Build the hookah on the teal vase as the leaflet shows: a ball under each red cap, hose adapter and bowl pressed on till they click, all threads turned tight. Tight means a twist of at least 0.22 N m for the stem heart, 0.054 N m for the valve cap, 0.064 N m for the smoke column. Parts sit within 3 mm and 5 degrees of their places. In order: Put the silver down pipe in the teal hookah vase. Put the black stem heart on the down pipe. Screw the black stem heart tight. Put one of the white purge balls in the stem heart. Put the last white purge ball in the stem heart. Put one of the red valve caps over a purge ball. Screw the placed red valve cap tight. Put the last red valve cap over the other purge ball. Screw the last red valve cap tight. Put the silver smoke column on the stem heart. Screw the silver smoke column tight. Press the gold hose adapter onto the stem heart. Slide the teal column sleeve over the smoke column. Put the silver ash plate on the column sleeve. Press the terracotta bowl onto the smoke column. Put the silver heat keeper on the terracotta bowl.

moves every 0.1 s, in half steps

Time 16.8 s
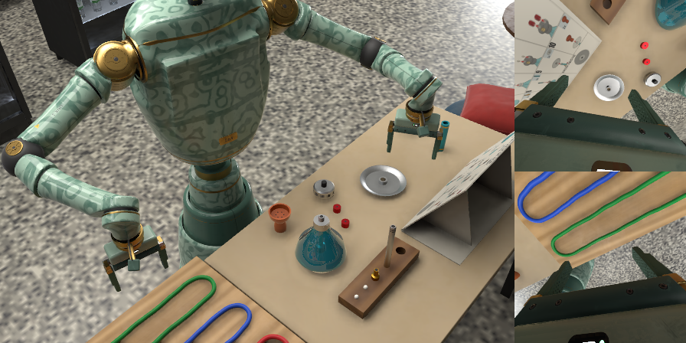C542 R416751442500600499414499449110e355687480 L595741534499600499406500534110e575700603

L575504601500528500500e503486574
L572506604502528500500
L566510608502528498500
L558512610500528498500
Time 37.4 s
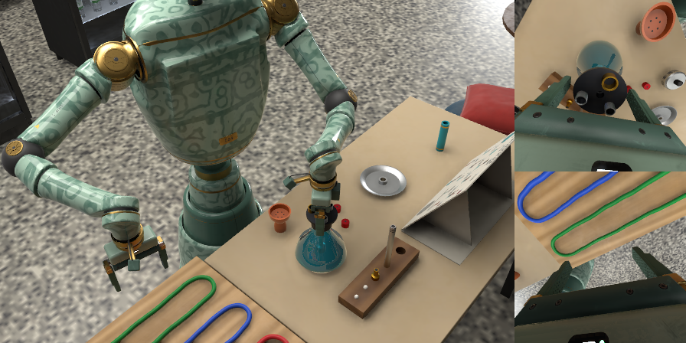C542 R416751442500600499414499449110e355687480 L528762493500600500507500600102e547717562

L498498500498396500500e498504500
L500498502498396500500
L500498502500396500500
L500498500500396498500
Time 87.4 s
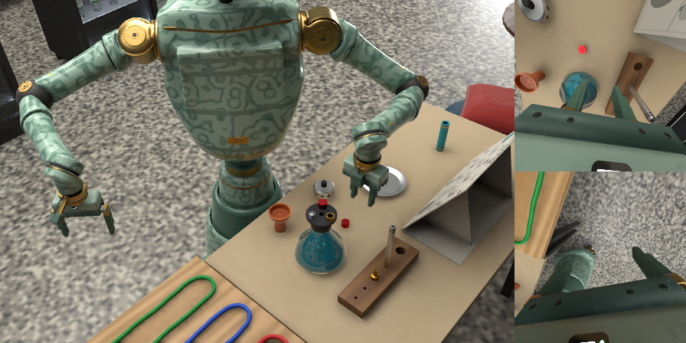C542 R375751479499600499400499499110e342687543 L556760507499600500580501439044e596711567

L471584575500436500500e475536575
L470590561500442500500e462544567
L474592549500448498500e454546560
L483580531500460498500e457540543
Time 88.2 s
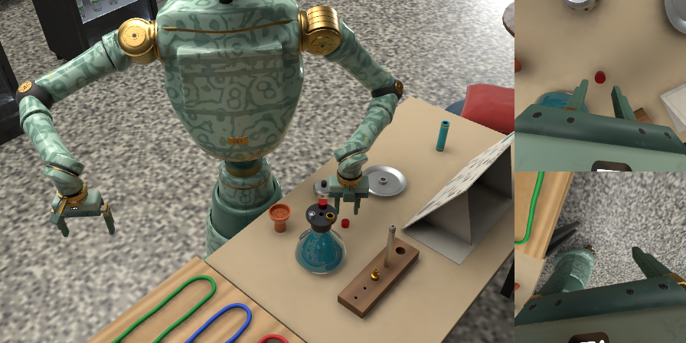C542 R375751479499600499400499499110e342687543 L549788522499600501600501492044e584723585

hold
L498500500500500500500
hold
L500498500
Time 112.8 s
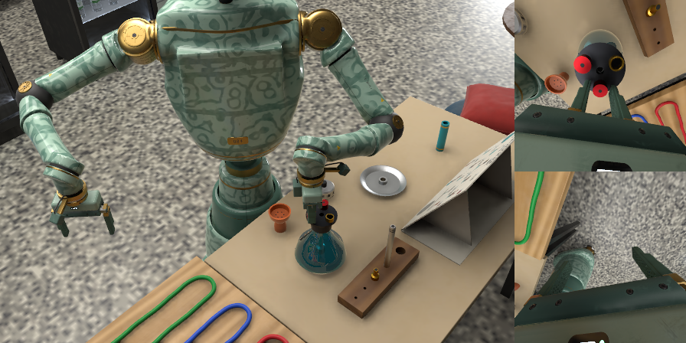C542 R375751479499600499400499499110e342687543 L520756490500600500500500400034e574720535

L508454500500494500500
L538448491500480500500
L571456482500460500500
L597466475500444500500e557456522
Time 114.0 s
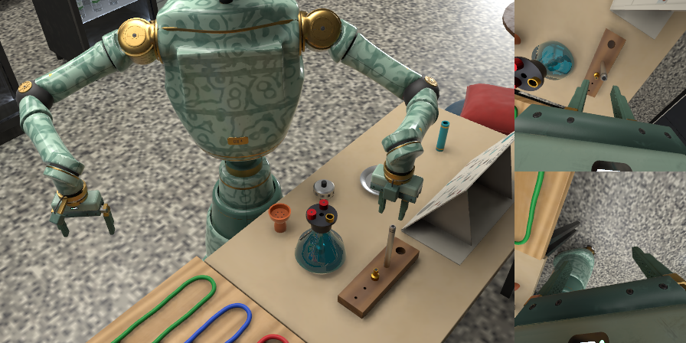C542 R375751479499600499400499499110e342687543 L570744477500600500586500449040e597700544

hold
hold
L498498502500500500500
hold
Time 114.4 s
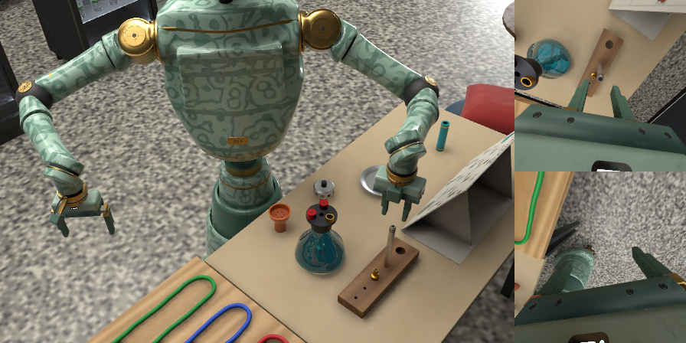C542 R375751479499600499400499499110e342687543 L571745477500600500587500451040e597700545

L500500500
L500504500
L500518498
L500536498
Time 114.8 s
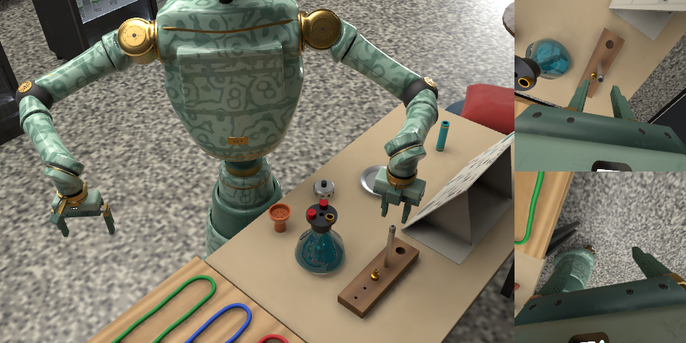C542 R375751479499600499400499499110e342687543 L571747477500600500587500451040e596701545

L500546500
L500546500
L500544500e484530507
L502544502
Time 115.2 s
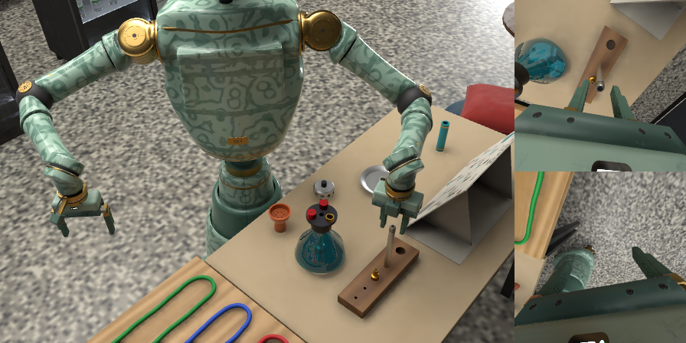C542 R375752479499600499400499499110e342687543 L571758477500600500587500451040e593707546

L500544502
L500540500
L500524500
hold
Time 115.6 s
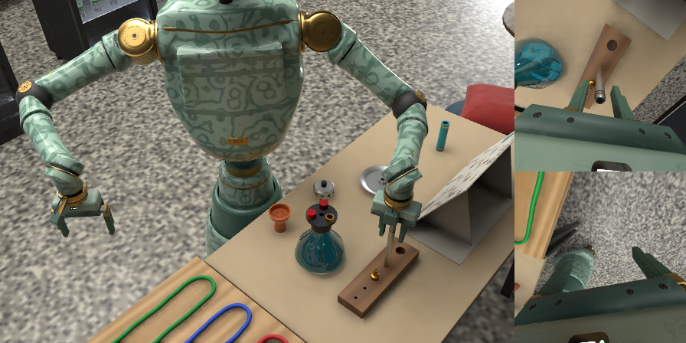C542 R375751479499600499400499499110e342687543 L571765477500600500587500451040e591711547

hold
hold
L500498500500500500460
hold
hold
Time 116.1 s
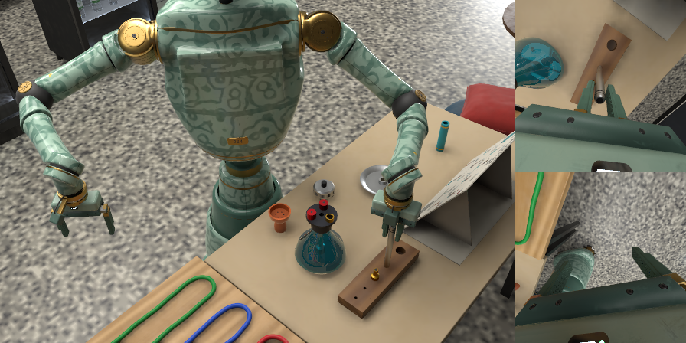C542 R375751479499600499400499499110e342687543 L571764477500600500587500451015e591711547

L500500502
hold
hold
L500476500
L500450500500498500500
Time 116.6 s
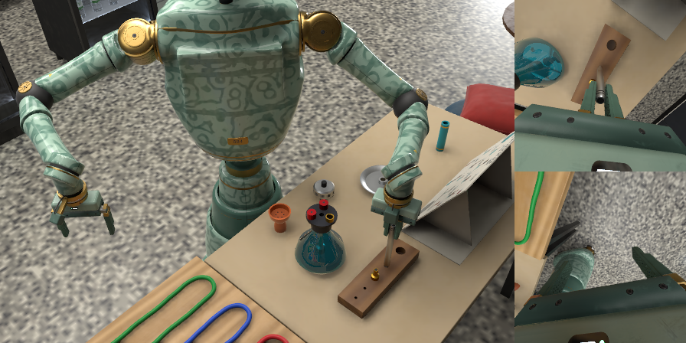C542 R375751479499600499400499499110e342687543 L571761477500600500587500451015e592710547

L496420502500490500500
L492400504500482500500
L484388505500474500500
L474384509502470500500
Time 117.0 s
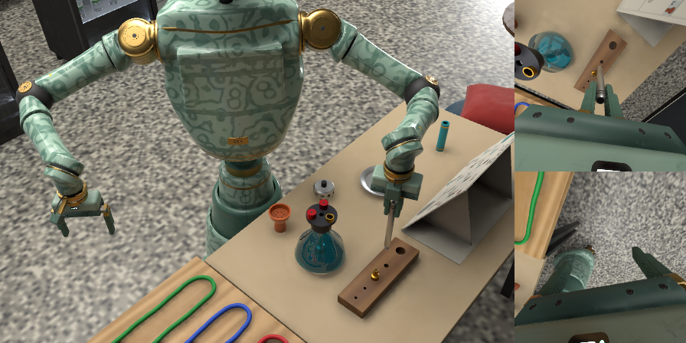C542 R375751479499600499400499499110e342687543 L569743477500600499592500461015e597699544

L460386513502468500500
L449390518500468500500
L433404524500466500500
L419416531500466500500
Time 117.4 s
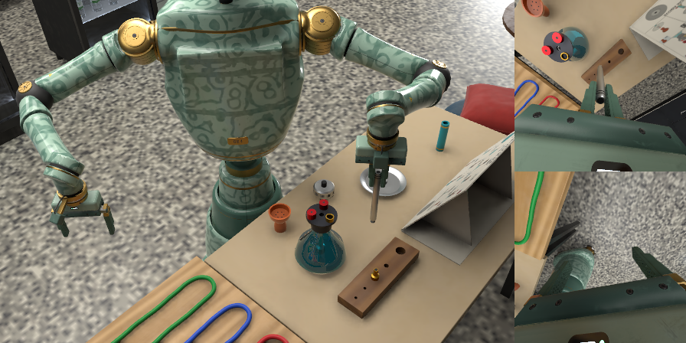C542 R375751479499600499400499499110e342687543 L556719482501600499599499487015e600685538

L407436533500468502500
L397458536500468502500
L393488540502470500500
L401514537502474500500
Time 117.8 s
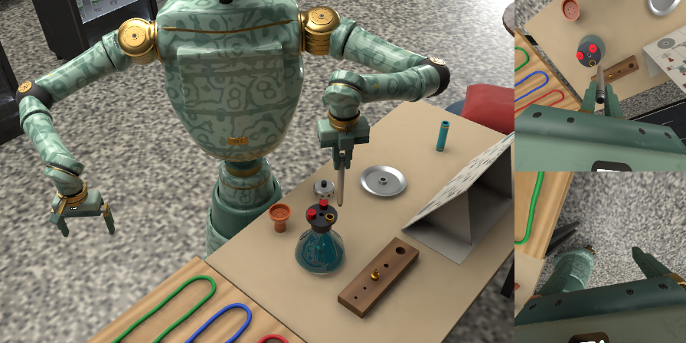C542 R375751479499600499400499499110e342687543 L535712490501600500600499509015e595677528

L427534527500480502500
L459542515500486502500e482534487
L484528507
L496510504500498500500
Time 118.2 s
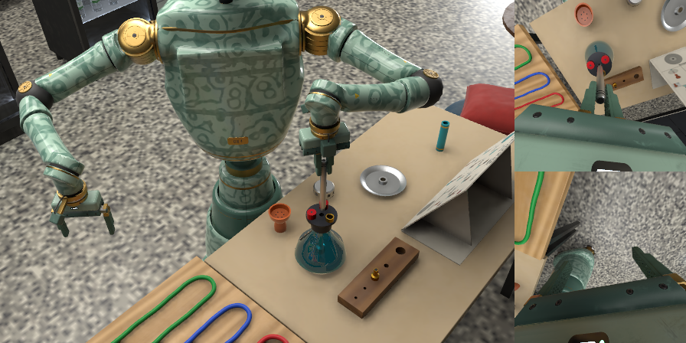C542 R375751479499600499400499499110e342687543 L528719492500600500598500517015e591682523

hold
hold
L498506500
L496514500
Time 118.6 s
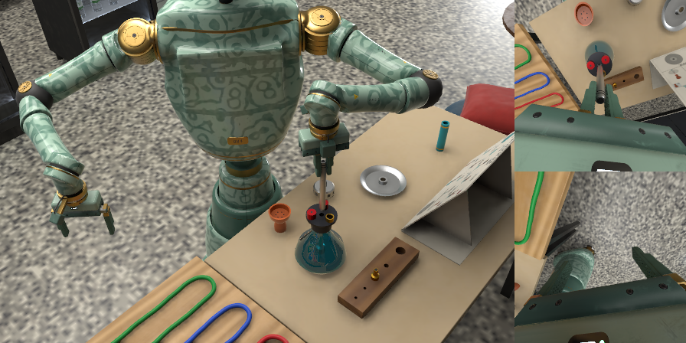C542 R375751479499600499400499499110e342687543 L527720492500600500598500518015e591683523

L496518502
L498516502
L500516502
L500516500
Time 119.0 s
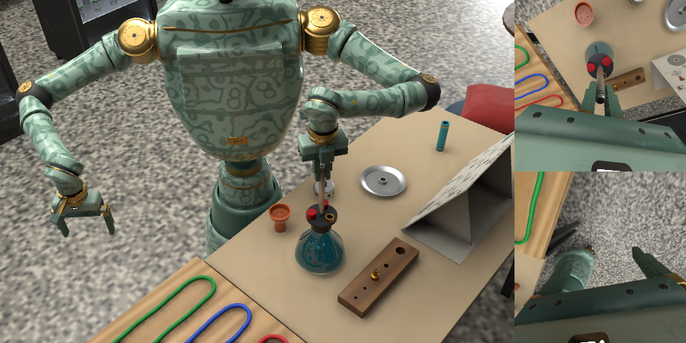C542 R375751479499600499400499499110e342687543 L527724492500600500598500518015e590685524

L500514500
L500510498
L500508500
hold
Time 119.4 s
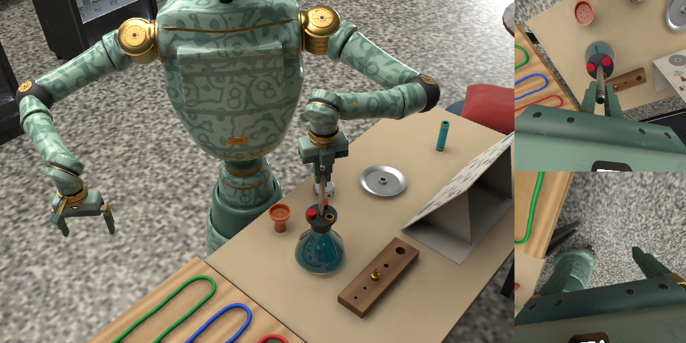C542 R375751479499600499400499499110e342687543 L527725492500600500598500518015e590687524

L500508500500500500500
hold
hold
L498506500500544500504
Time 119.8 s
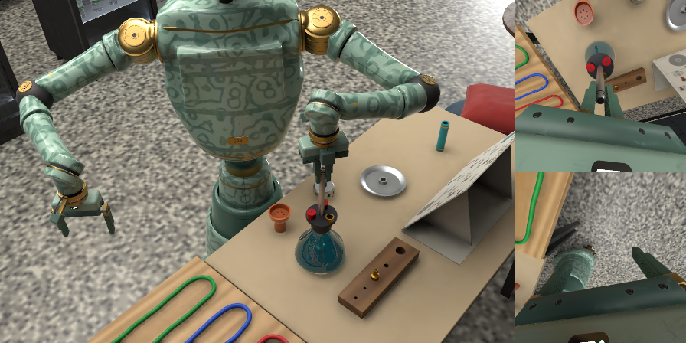C542 R375751479499600499400499499110e342687543 L527725492500600500598500518015e590687525

L498506500500588500500e490530502
L498506500500606500500
L498506500500606502500
L498506500502608502500e492522504
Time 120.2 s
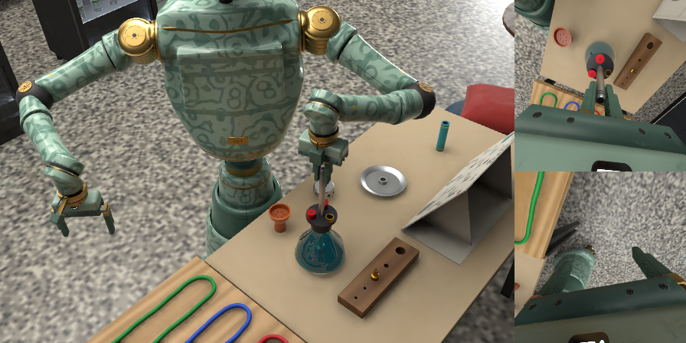C542 R375751479499600499400499499110e342687543 L527725492500600500581500442016e588692525

L498506500502608502500e496510502
L498506500502610502500e500504502
L500506500502608502500
L500506498502608502500
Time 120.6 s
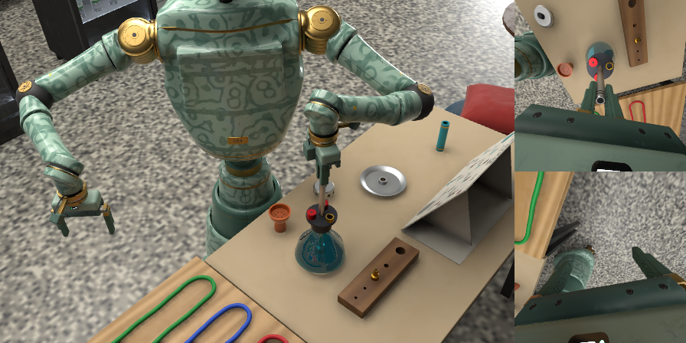C542 R375751479499600499400499499110e342687543 L527726492500600500516500401016e588693525

L498506498500600500500
L498506500500564500500
hold
L500506498
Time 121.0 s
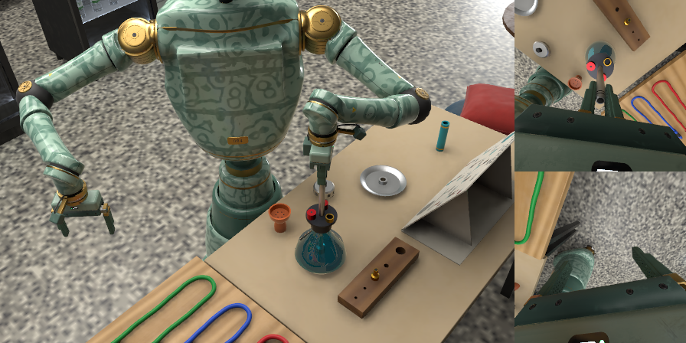C542 R375751479499600499400499499110e342687543 L527726492500600500478500402016e586696525

L500506498502502500500
hold
hold
L500508500500500500512
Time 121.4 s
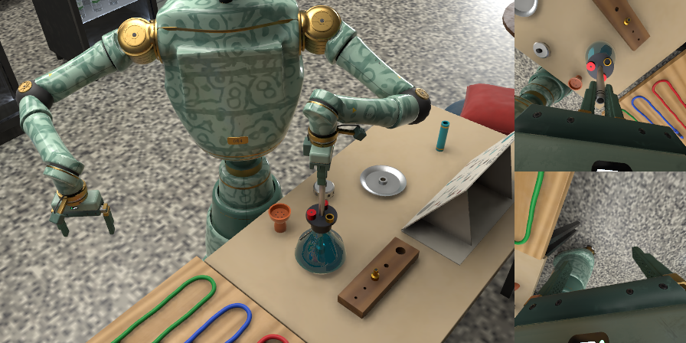C542 R375751479499600499400499499110e342687543 L527725492500600500477500403016e586696525

hold
hold
hold
L500498502500492500500
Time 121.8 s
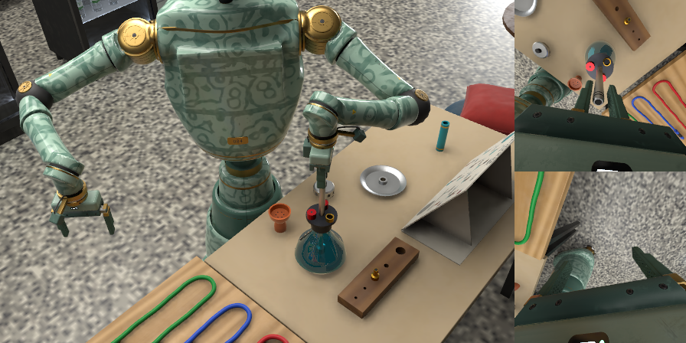C542 R375751479499600499400499499110e342687543 L527727492500600500478500402028e586697526

L500498500500454500500
L500498500500414500500
L500498502500394500500
L500498502498388500500
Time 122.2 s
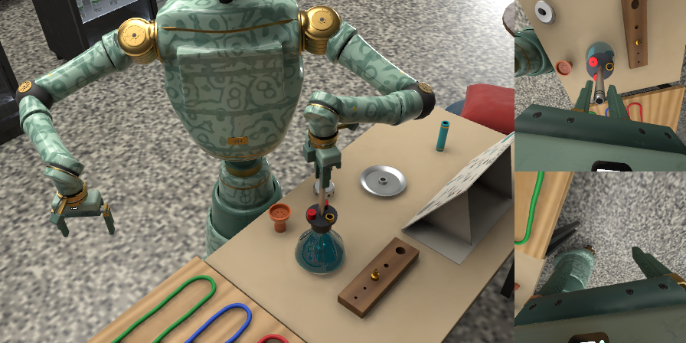C542 R375751479499600499400499499110e342687543 L527726492500600500540500408028e588692525

L500498500498388498500
L502500500500390498500e508476498
L500500502500390500500
L500498502498388500500
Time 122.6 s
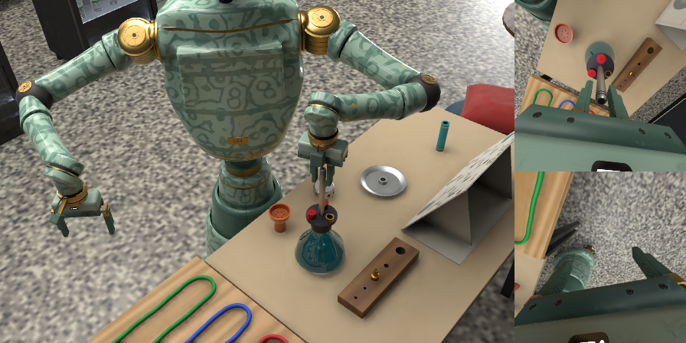C542 R375751479499600499400499499110e342687543 L527726492500600500595500467028e590686524

L500498502498390500500
L500498500500390500500
L500498500500390500500
L500498500500390498500
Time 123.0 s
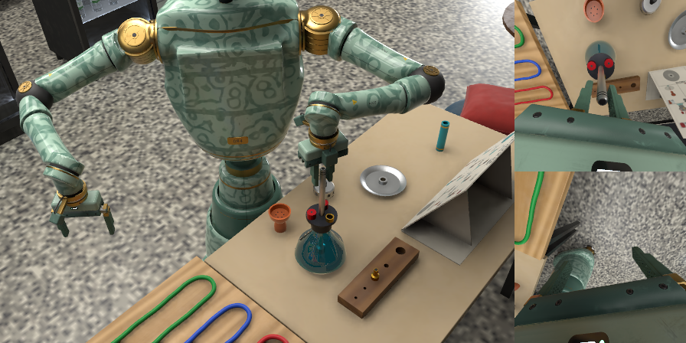C542 R375751479499600499400499499110e342687543 L527726492500600500588500547028e592680524

L500498502500390498500e504482498
L502498500500390500500
L500498500500388500500
L500498502500388498500
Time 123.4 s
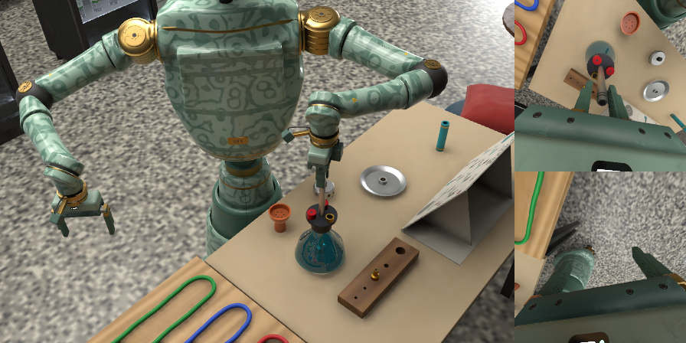C542 R375751479499600499400499499110e342687543 L527726492500600500526500597028e592676524

L500498502500390498500
L500498500500388498500
L500498500500388500500
L500498502498390500500
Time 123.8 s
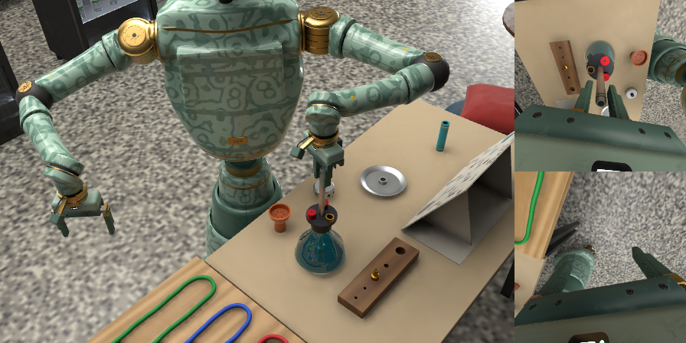C542 R375751479499600499400499499110e342687543 L527726492500600500446500584028e593671523

L500498502500390498500
L500498500500390500500
L500498500500390500500
L500500502500390500500
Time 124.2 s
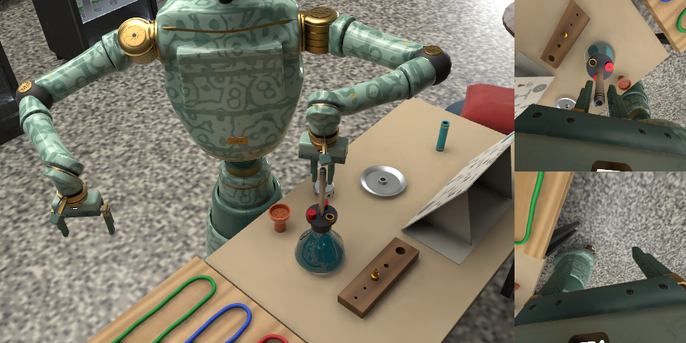C542 R375751479499600499400499499110e342687543 L527726492500600500402500518028e593666523

L500500502500388498500e496488496
L500498500500388498500
L500498500500390500500
L500498502500396500500
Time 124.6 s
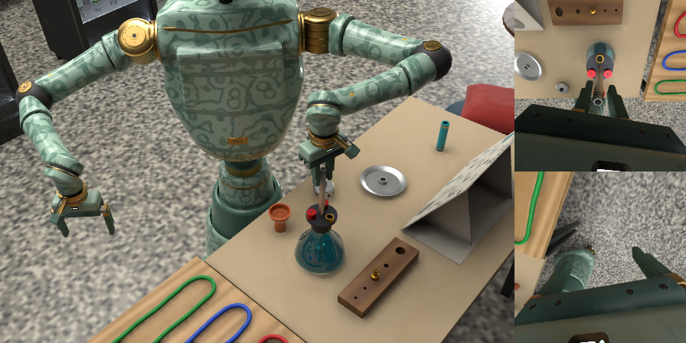C542 R375751479499600499400499499110e342687543 L527726492500600500420500440028e592663523

L500498502500434500500
hold
hold
hold
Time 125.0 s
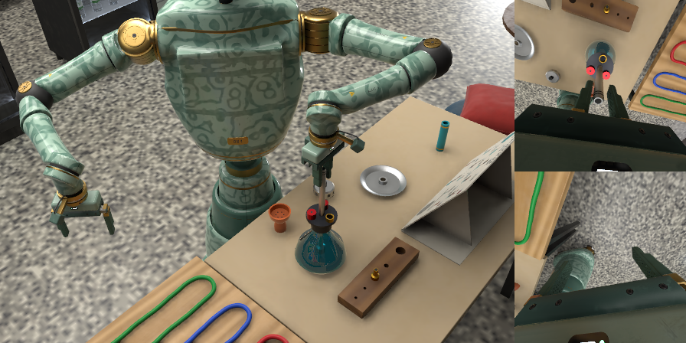C542 R375751479499600499400499499110e342687543 L527725492500600500433500426028e592661523

L500500500500500500482
hold
hold
hold
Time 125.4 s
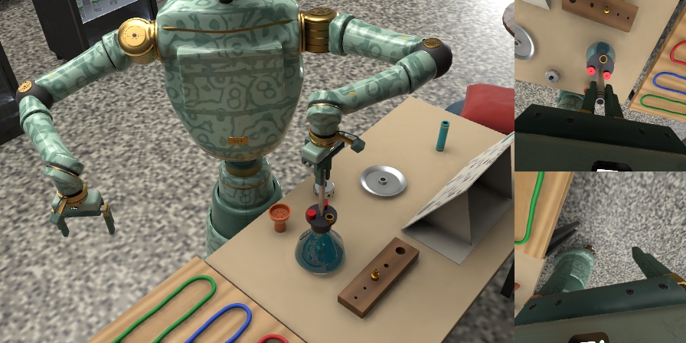C542 R375751479499600499400499499110e342687543 L527725492499600500433500426016e592661523

L500500500500524500500
L500500500500568500500
L500500500500600500500
L500500500500608500500
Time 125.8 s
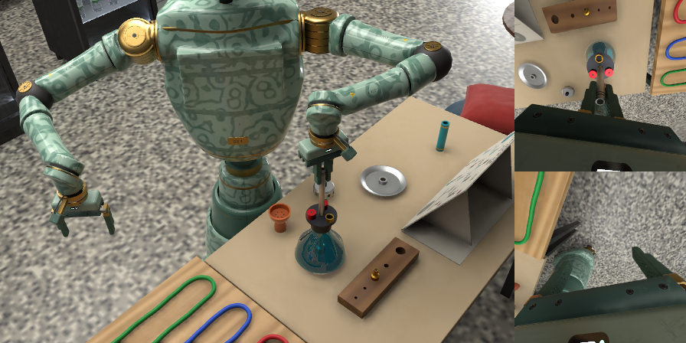C542 R375751479499600499400499499110e342687543 L527726492500600500408500461016e592663523

L500502500500608500500
L500502500500610502500
L500502500500610502500
L498502500500610502500
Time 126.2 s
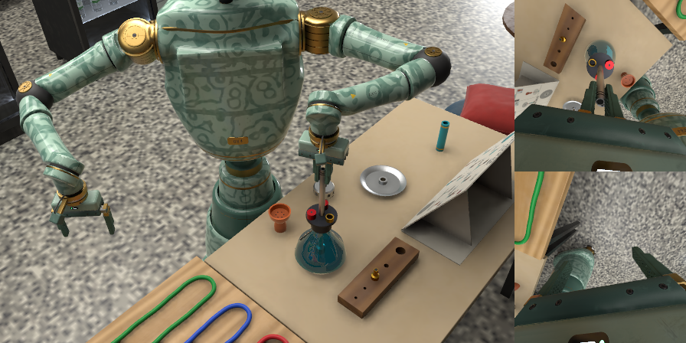C542 R375751479499600499400499499110e342687543 L527726492500600500413500549016e593667523

L498502500500610502500
L500502500500610502500
L500502500500610502500
L498502500500610502500
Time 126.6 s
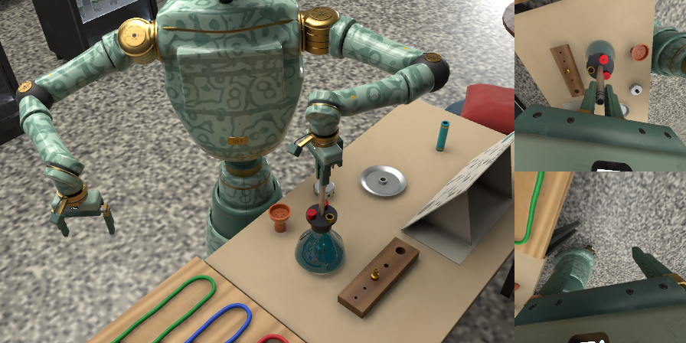C542 R375751479499600499400499499110e342687543 L527726492500600500476500597016e593671523

L498502500500610502500e498528502
L498502500502610502500
L500502500502610502500
L500502500502610502500
